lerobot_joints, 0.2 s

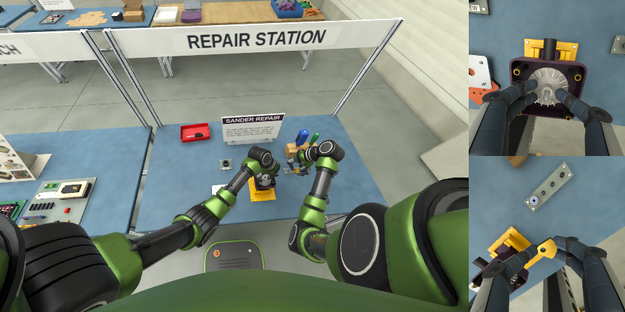R joints 28 4 105 39 -101 107, 471 -354 174, -1 -2 -100, -56 -83 2, 21, tips 0 -21 145, 12 18 146, -12 17 146. L joints -43 21 76 27 -71 131, 456 -193 134, 0 5 -100, 2 -100 -5, 26, tips 0 21 144, 12 -22 146, -12 -22 146. Torso joints 813. Base. Head -4 58. Camera 102 -6 944, 53 -4 -85, -7 -100 0
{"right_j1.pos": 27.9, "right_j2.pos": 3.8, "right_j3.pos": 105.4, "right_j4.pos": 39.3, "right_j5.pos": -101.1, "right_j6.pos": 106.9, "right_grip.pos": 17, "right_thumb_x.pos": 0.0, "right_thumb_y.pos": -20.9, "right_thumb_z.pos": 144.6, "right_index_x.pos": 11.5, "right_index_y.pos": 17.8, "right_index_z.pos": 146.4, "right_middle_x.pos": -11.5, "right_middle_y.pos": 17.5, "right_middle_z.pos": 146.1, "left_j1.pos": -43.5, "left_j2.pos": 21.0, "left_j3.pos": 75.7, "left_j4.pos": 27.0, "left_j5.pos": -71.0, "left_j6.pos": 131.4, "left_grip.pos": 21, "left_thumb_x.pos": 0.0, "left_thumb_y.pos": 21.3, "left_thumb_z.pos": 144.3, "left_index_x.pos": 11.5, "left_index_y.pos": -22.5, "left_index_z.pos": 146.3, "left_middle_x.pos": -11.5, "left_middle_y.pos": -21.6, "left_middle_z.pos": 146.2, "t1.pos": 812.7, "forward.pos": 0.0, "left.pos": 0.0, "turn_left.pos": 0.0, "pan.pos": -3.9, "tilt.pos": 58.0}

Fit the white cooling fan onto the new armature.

{"right_j1.pos": 27.9, "right_j2.pos": 3.8, "right_j3.pos": 105.4, "right_j4.pos": 39.3, "right_j5.pos": -101.1, "right_j6.pos": 106.9, "right_grip.pos": 5, "right_thumb_x.pos": 0.0, "right_thumb_y.pos": -4.7, "right_thumb_z.pos": 138.6, "right_index_x.pos": 11.5, "right_index_y.pos": 1.0, "right_index_z.pos": 139.6, "right_middle_x.pos": -11.5, "right_middle_y.pos": 4.8, "right_middle_z.pos": 141.4, "left_j1.pos": -43.5, "left_j2.pos": 21.1, "left_j3.pos": 77.9, "left_j4.pos": 26.7, "left_j5.pos": -73.0, "left_j6.pos": 132.4, "left_grip.pos": 27, "left_thumb_x.pos": 0.0, "left_thumb_y.pos": 29.3, "left_thumb_z.pos": 145.8, "left_index_x.pos": 11.5, "left_index_y.pos": -25.8, "left_index_z.pos": 146.4, "left_middle_x.pos": -11.5, "left_middle_y.pos": -24.3, "left_middle_z.pos": 146.2, "t1.pos": 812.7, "forward.pos": 0.0, "left.pos": 0.0, "turn_left.pos": 0.0, "pan.pos": -4.0, "tilt.pos": 58.1}
